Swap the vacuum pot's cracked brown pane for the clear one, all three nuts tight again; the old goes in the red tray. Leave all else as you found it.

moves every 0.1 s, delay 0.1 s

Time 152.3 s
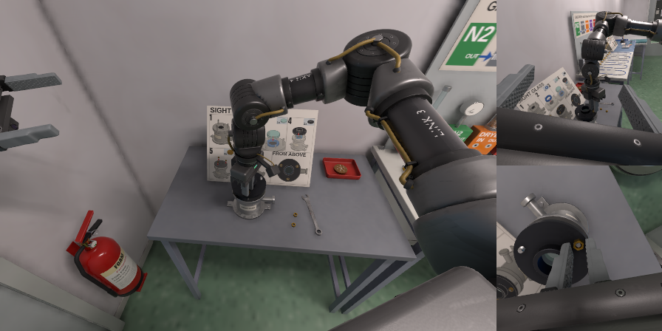C543 R500628359500600500482500402018e556535352 L418544338594496533532535412110e357582262

R500500500500436500500e495489497
R500500500500435500500
R500499500500435500500
R500500499500435500500e494488496
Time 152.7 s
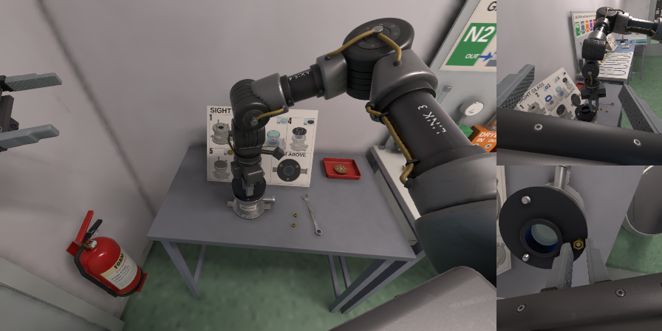C543 R500628358500600499564500423018e554531351 L418544338594496533532535412110e357582261

R501500500501435500500
R500500501501435500500
R500499501500436500500
R500499501500436500500
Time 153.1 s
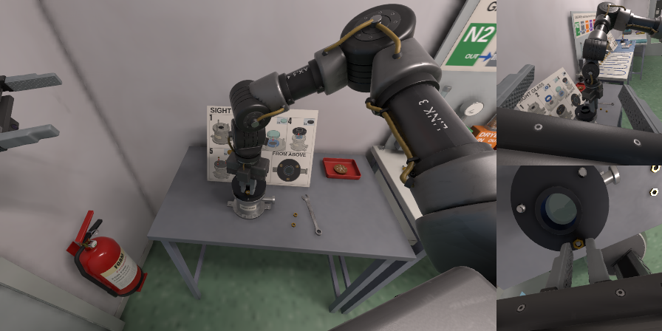C543 R500628359500600500599500488018e552527349 L418544338594496533532535412110e356582261

R501500500500436500500e499497499
R500500499500436500500
R500500500500436500500e501502501
R500500500500435500500
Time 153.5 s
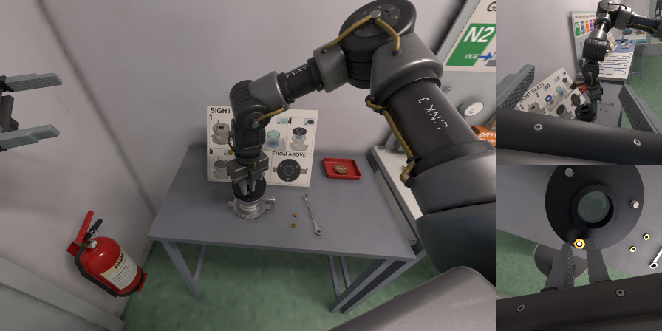C543 R500628359500600500565500576018e551526349 L418544338594496533532535412110e357582261

R501500500500436500500e502502501
R500500500500436500500
R500500500500436500500e500498499
R500499500500435500500e502503501
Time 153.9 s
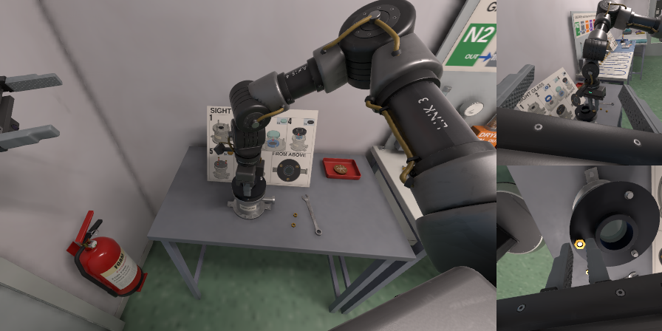C543 R500628359500600500495500600018e551525349 L418544338594496533532535412110e356582261

R500499500500435500500
R500500500500436500500
R500501500500440500500e500501500
R500506500500460500500
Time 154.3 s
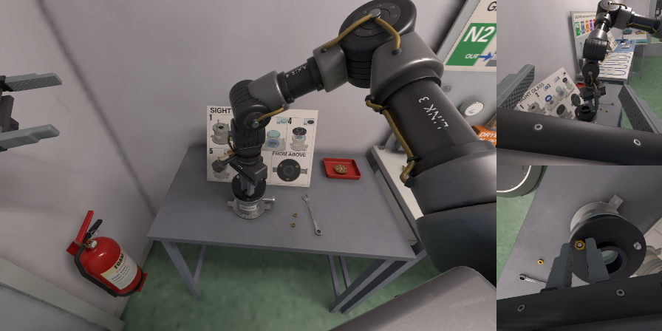C543 R500628359500600500416500554018e551525349 L418544338594496533532535412110e357582262

R501511500
R501509500
R500504500500500500500
hold
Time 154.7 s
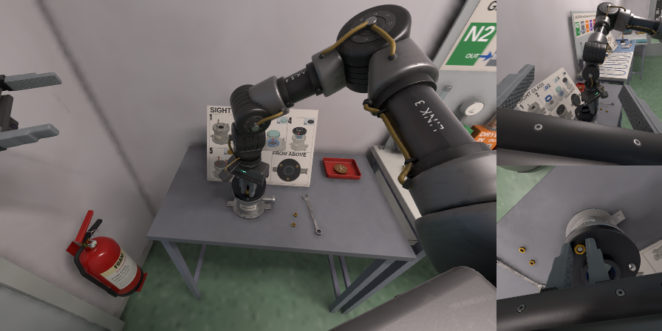C543 R500631359500600500412500548018e551528350 L418544338594496533532535412110e356582261

R500500500
hold
R501500500500500500491
hold
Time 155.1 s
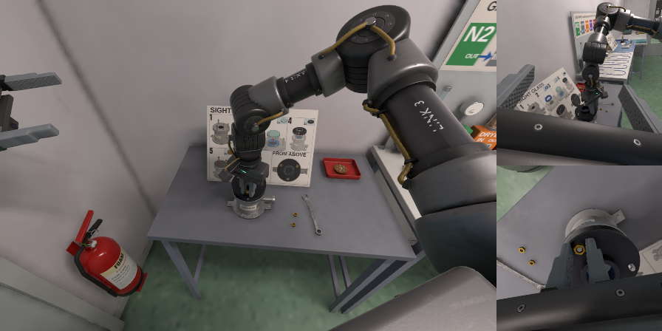C543 R500631359500600500412500548018e552528350 L418544338594496533532535412110e357582262

hold
hold
R500500499500513500500
R500500499500536500500
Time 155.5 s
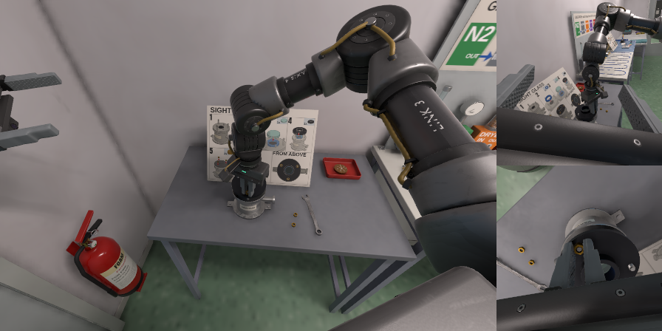C543 R500631359500600500418500557012e552528350 L418544338594496533532535412110e357582261

R500500499500555500500
R500500499499563500500
R500500499500564500500
R500500499500564500500e505509503
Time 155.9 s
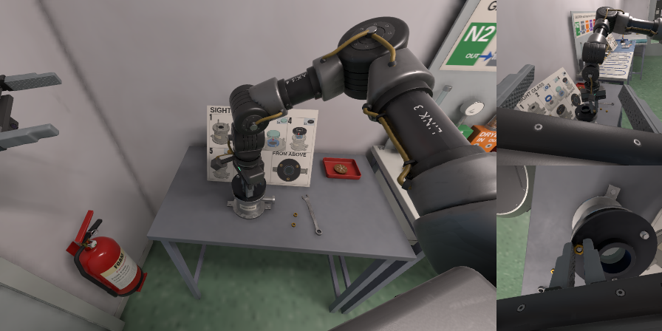C543 R500631359500600500488500599012e553533351 L418544338594496533532535412110e356582261

R500500499500565500500
R500500499500565501500
R500500499500565500500
R500500499500563500500
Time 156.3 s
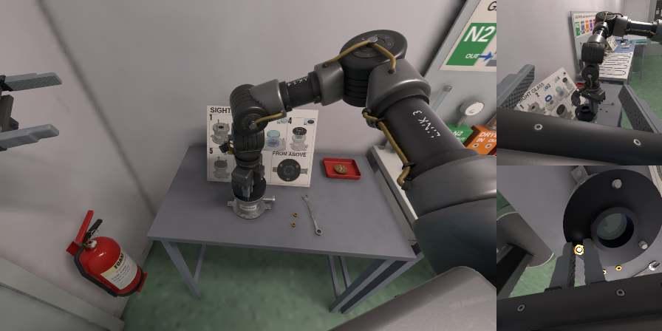C543 R500631359500600500561500579012e555537352 L418544338594496533532535412110e356582261

R500500499500563500500e501505501
R500500499500564500500e500498500
R500500499500564500500
R500500499500564500500e500500500
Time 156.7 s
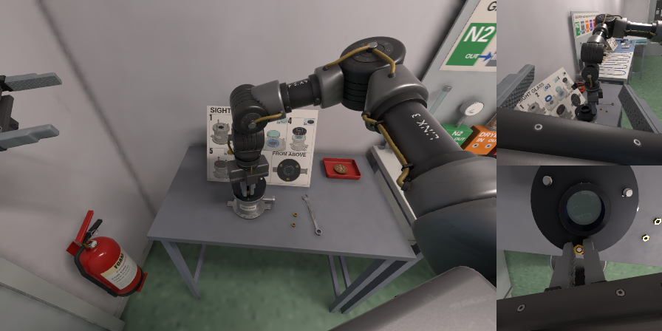C543 R500632359500600500600500506012e555539353 L418544338594496533532535412110e357583261

R500500499500565500500e499497499
R500500499500565500500
R500500499500564500500e500499500
R500500499500564500500e501498500
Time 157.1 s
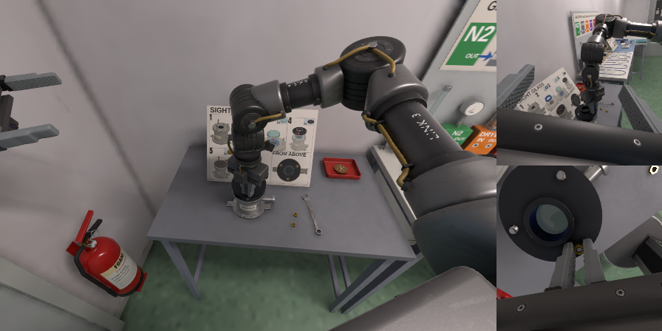C543 R500631359500600500568500427012e556538353 L418544338594496533532535412110e357582261

R500500499500564500500
R500500499500564500500e500500500
R500500499500565501500e501499500
R500500499500565501500
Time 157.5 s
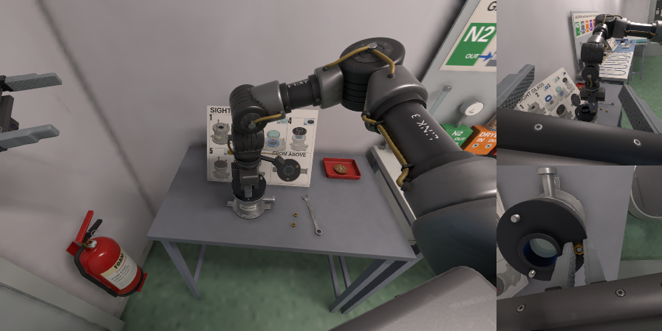C543 R500632359500600501477501403012e555538353 L418544338594496533532535412110e356583261

R500500499500564501500e501500500
R500500499499565500500e501500500
R500500499499552500510
R500500499500529500506
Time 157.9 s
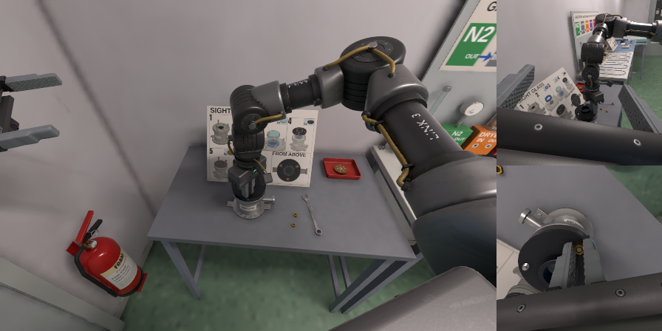C543 R500631359500600500419500442012e556539353 L418544338594496533532535412110e356582261

hold
hold
R501496500499487500500
R500490500499464500500e500485497
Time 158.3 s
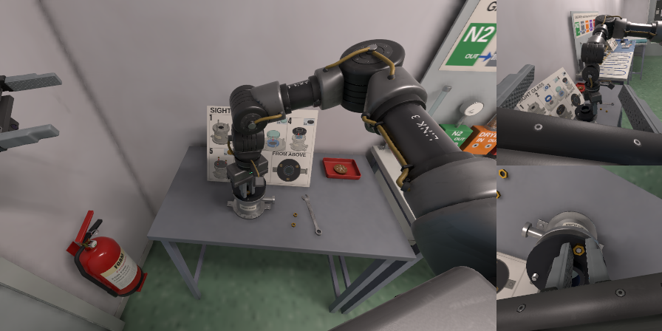C543 R500631359500600500417500444018e556539353 L418544338594496533532535412110e356582262

R500488499500445500500e499482496
R500492499500436500500e497483496
R500498499500435500500e497488497
R500500500500436500500
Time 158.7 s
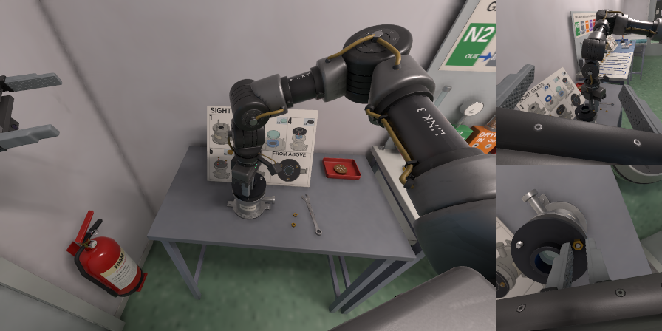C543 R500628359500600500482500402018e555533352 L418544338594496533532535412110e357582262

R500500500500436500500
R500500500500436500500e496488496
R500500500500435500500
R500499500500436500500
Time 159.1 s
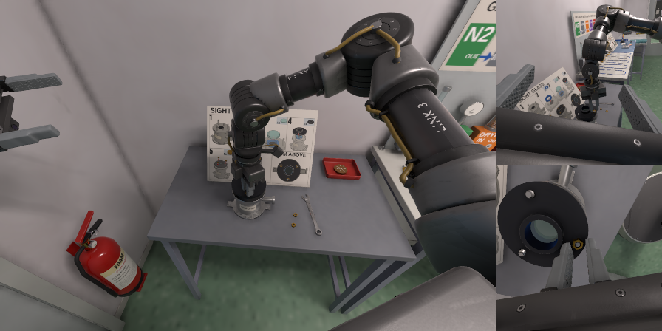C543 R500628358500600500572500431018e553529350 L418544338594496533532535412110e356582261

R500499500500436500500e495489496
R501500501500436500500e498494498
R501500500500435500500
R500500500500436501500
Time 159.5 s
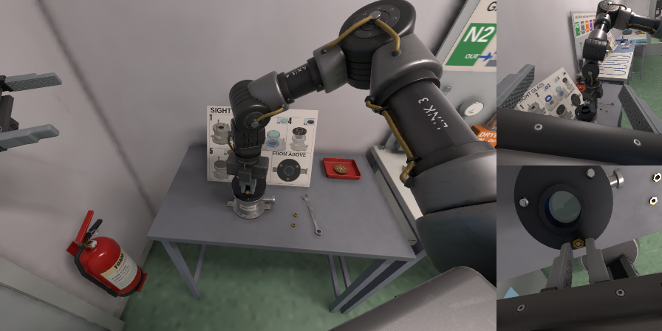C543 R500628359500600500600500500018e552526349 L418544338594496533532535412110e357582261

R500499500500436501500e502500500
R500500500500435500500
R500500500500435500500e501503501
R500500501500436500500e500502501
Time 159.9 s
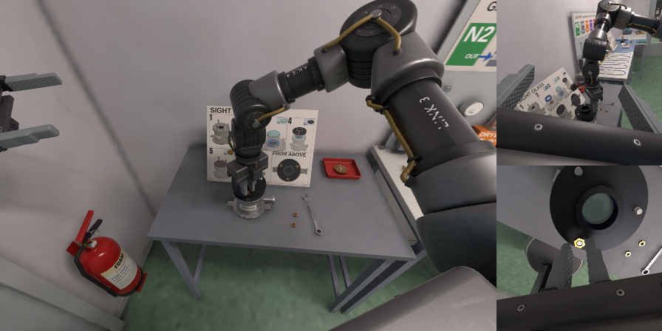C543 R500628359500600500565500576018e551525349 L418544338594496533532535412110e356582261

R500500500500436500500
R500500500500435500500e501502501
R500500499500435500500
R500500500500435500500
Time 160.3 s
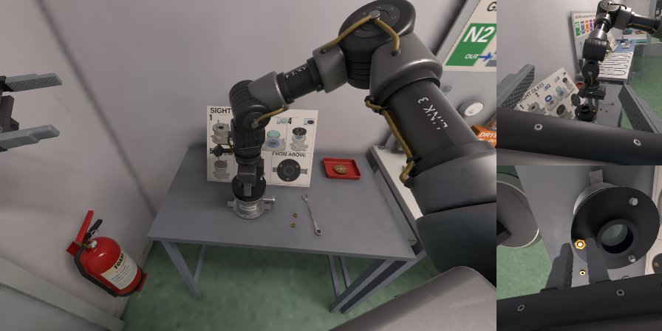C543 R500628359500600500484500599018e552526349 L418544338594496533532535412110e357582261

R500499500500435500500e500500500
R501499500500435500500
R501504500500449500500
R500510501500472500500
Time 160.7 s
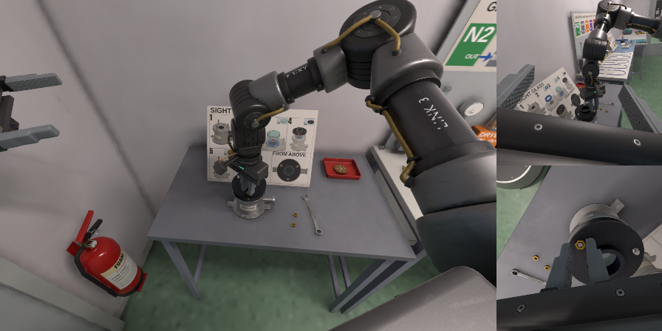C543 R500629359500600500414500551018e551525349 L418544338594496533532535412110e356582261

R500512500
hold
hold
hold
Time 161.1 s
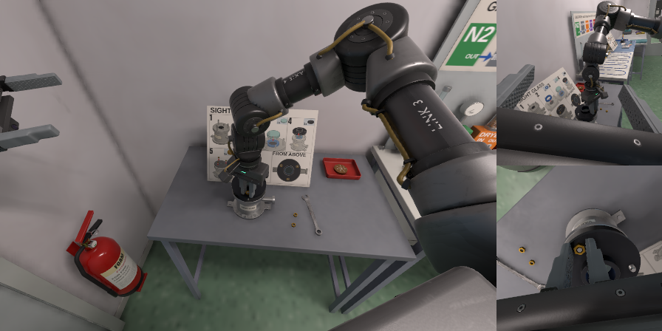C543 R500631359500600500412500548018e551527349 L418544338594496533532535412110e357582261

hold
hold
R500500500500500500491
hold
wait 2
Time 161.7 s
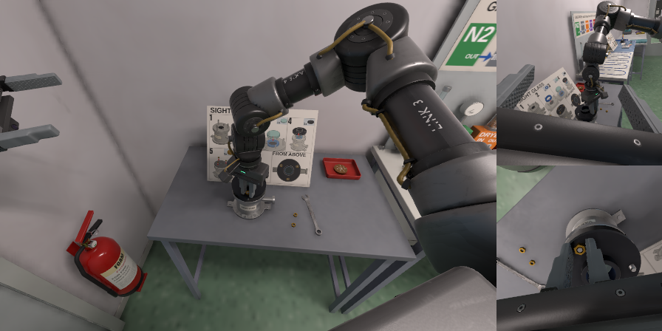C543 R500631359500600500412500548012e551527349 L418544338594496533532535412110e357582261

hold
hold
R501500500500513500500
R501500500500536500500
R501500500500556500500e505508503
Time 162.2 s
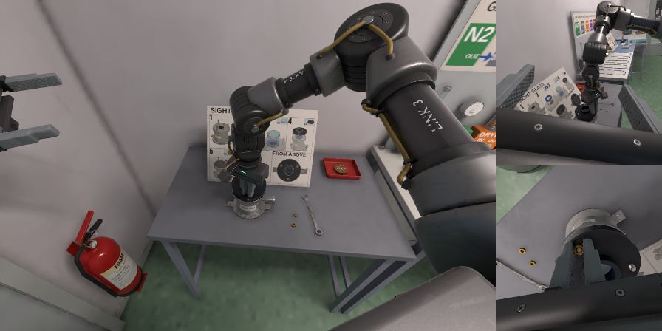C543 R500631359500600500424500565012e551529350 L418544338594496533532535412110e357582261

R501500500500564500500
R501500500500565500500
R501500500500565500500
R501500500500565500500
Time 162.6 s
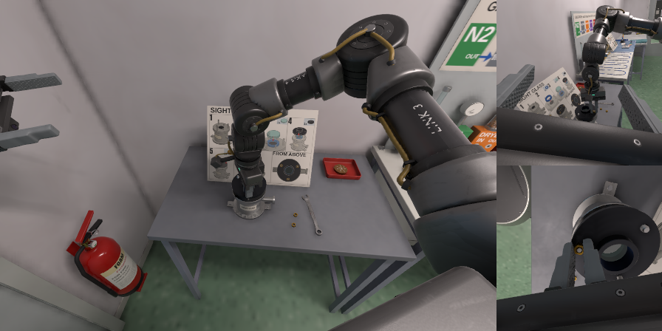C543 R500631359500600500501500600012e554533351 L418544338594496533532535412110e357582261

R501500500500565500500e505510503
R501500500500565500500
R501500500500565500500
R501500499500566500500e504509502
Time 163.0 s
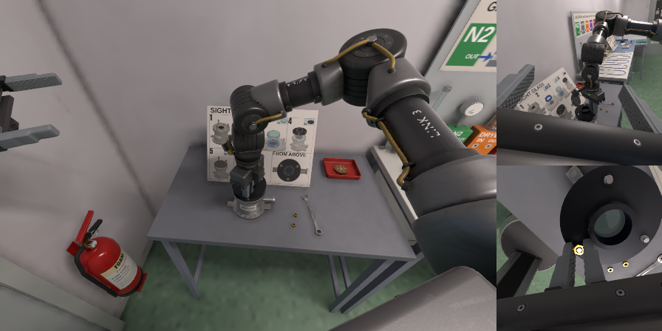C543 R500632359500600500570500572012e555537353 L418544338594496533532535412110e357582261

R501500499500566500500
R501500499500565500500e500500500
R500500499500565500500
R500500499500565500500e499500500
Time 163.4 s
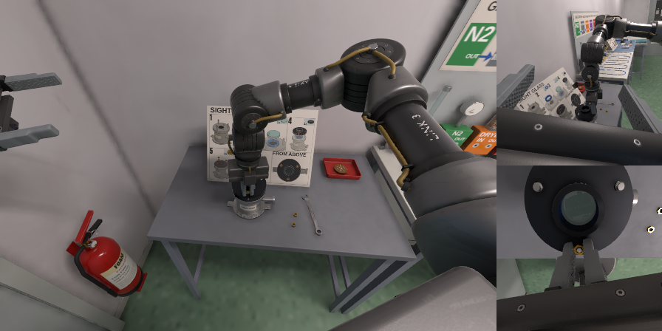C543 R500632359500600500600500491012e556539353 L418544338594496533532535412110e357582261

R500500499500565500500e498496499
R500500499500565500500
R500500499499564500500e500501500
R500500499499564500500e500499500
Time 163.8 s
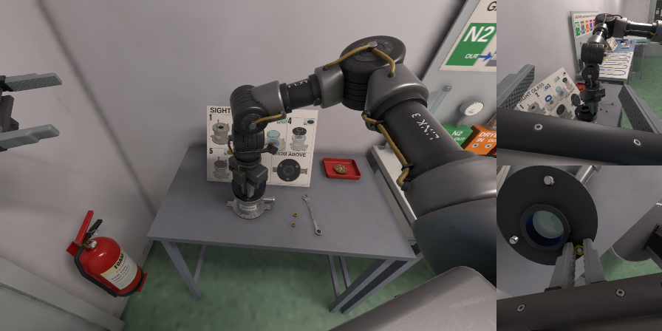C543 R500631359500600500547500412012e556539353 L418544338594496533532535412110e357582261

R500500499500565500500
R500500500500566500500e499500500
R500500500500566500500e501499500
R500500500500566501500
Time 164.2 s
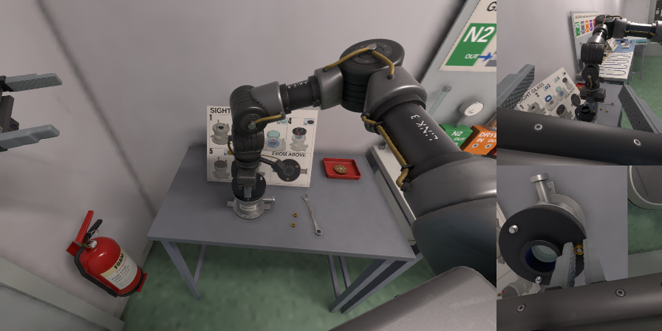C543 R500632359500600500472500404012e555539353 L418544338594496533532535412110e356582261

R500500500500565500500e502506501
R500500500500552500510
R500500500500529500506
hold
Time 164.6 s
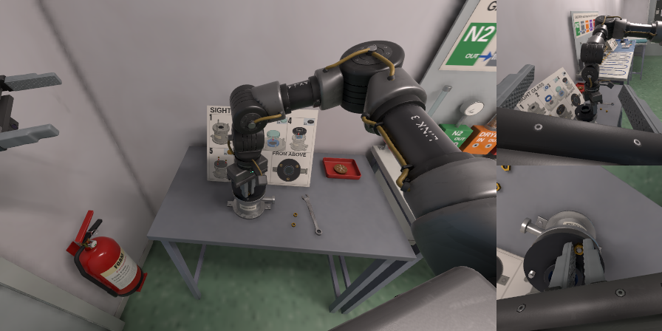C543 R500631359500600500413500451019e556540353 L418544338594496533532535412110e356582261

hold
hold
hold
R500496500500493500500
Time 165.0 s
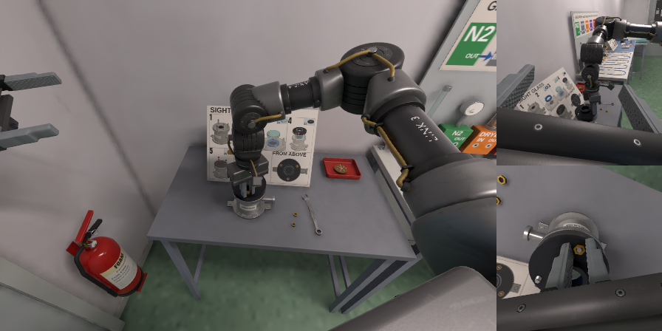C543 R500631359500600500411500454018e556541353 L418544338594496533532535412110e356582261

R500489499500481500500
R500487499500464500500e498480496
R500492499500448500500e497480496
R500497500500438500500e496484496
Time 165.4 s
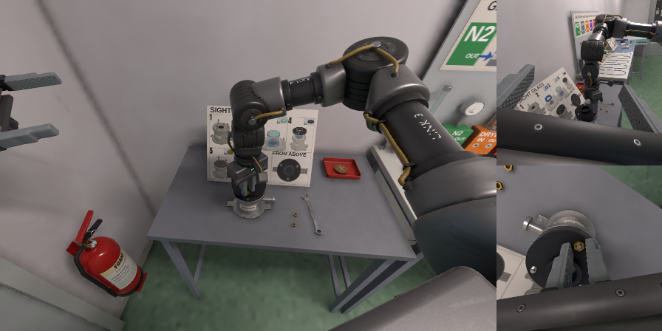C543 R500628359500600500431500428018e555535352 L418544338594496533532535412110e356582261

R500500500500435500500
R501500501500435500500
R500499501500435500500e496489497
R501500500500434500500
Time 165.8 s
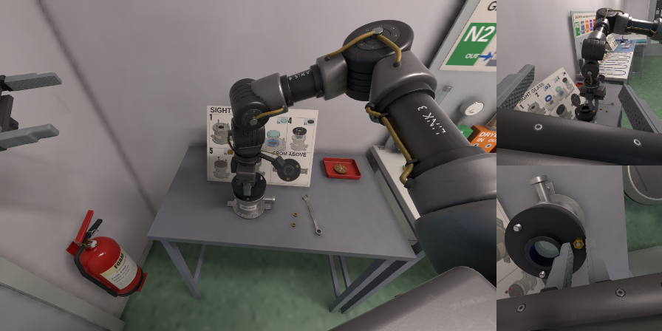C543 R500628359500600500522500402018e554531351 L418544338594496533532535412110e356582261

R500499499500434500500e495487496
R500500499500434500500
R500500500500434500500
R500500500500434500500
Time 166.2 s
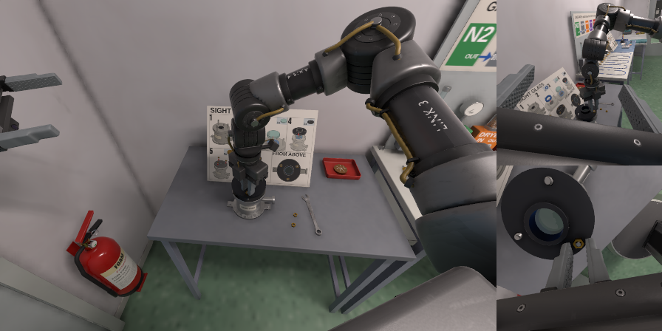C543 R500628359500600500585500447018e552527350 L418544338594496533532535412110e357582261

R500500500500435500500
R500499500500441500500e501500500
R500499500500452500500
R501504500500468501500
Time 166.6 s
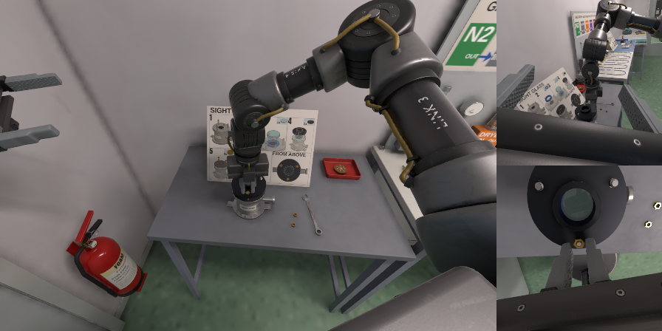C543 R500628359500600500596500527018e552526349 L418544338594496533532535412110e357582262

R500511501500485501500
R500513500
R500508500
hold
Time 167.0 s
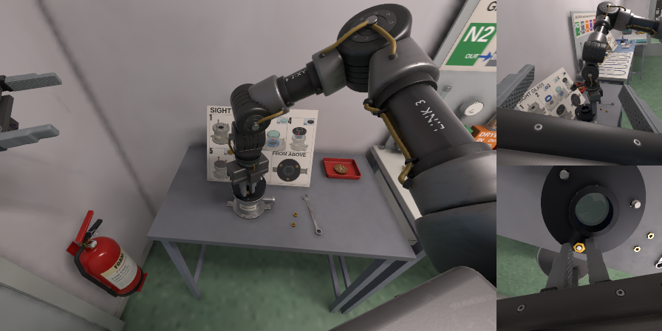C543 R500632359500600500589501546018e551529350 L418544338594496533532535412110e356582261

hold
hold
R501499500500500500491
hold
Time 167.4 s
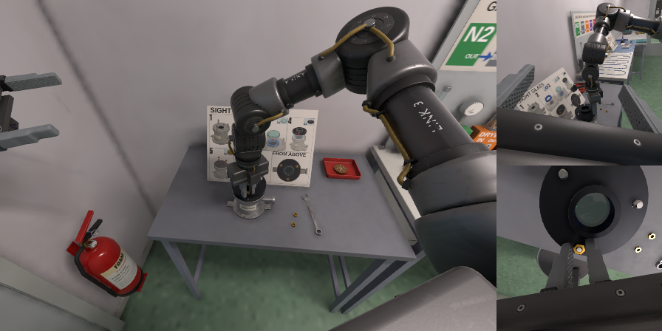C543 R500632359500600500589501546015e552528350 L418544338594496533532535412110e356582261

R500500500
hold
R500500500500513500500
R500500500500536499500
